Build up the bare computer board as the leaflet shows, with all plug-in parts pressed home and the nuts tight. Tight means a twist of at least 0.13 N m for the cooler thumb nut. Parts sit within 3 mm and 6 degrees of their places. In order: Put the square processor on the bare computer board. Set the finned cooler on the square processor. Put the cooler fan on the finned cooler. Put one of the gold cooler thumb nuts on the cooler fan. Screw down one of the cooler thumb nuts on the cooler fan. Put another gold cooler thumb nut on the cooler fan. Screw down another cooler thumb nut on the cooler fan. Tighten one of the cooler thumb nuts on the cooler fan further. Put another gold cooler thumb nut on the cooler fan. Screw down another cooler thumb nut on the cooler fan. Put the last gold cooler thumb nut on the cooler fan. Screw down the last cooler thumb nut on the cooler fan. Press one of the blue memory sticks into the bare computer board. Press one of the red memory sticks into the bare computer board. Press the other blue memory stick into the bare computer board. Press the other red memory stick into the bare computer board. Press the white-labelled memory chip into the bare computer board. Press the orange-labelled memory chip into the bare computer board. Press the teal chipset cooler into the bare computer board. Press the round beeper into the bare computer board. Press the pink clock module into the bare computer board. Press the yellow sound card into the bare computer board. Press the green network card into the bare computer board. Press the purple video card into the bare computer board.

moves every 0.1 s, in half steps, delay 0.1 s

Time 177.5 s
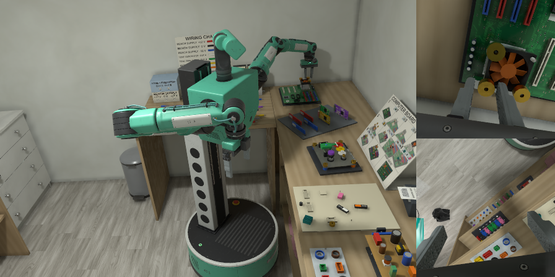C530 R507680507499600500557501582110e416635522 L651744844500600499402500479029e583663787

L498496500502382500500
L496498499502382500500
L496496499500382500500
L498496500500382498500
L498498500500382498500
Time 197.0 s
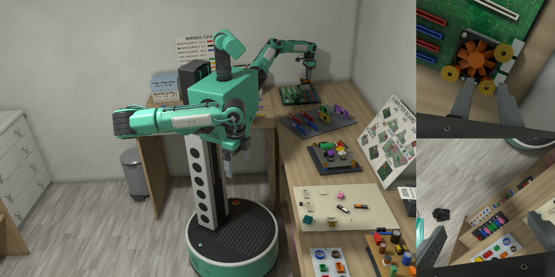C530 R507680507499600500557501582110e416635522 L651745844500600499463501593030e580667788

L498498500500386500500
L498498500500386500500e507488493
L498496500502388500500
L496496499502388500500
L496498499500386500500
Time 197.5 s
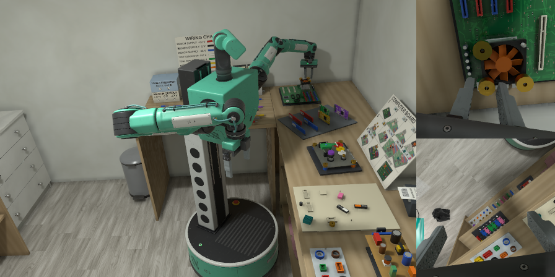C530 R507680507499600500557501582110e416635522 L651745844500600499403500524030e582665787

L498496500500386498500
L498496500500394500500
L496496499500434500500
hold
L498498500
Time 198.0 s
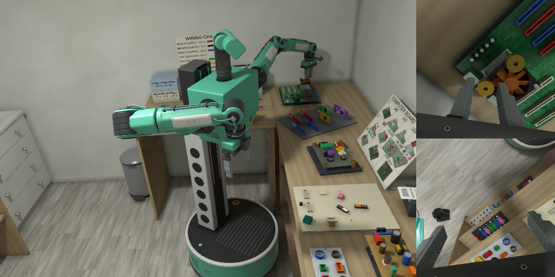C530 R507680507499600500557500582110e416635522 L651745844500600499417499445030e583663787

L498498500500500500500
hold
hold
L498496500500548498488
L498496500500598498500
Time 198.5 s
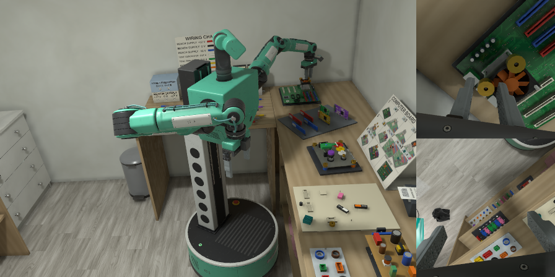C530 R507680507499600500557500582110e416635522 L651745844500600499415499448030e583663787

L496496499500616500500
L498496500500608500494
L500496500500568500500
L500496500500526500500
hold
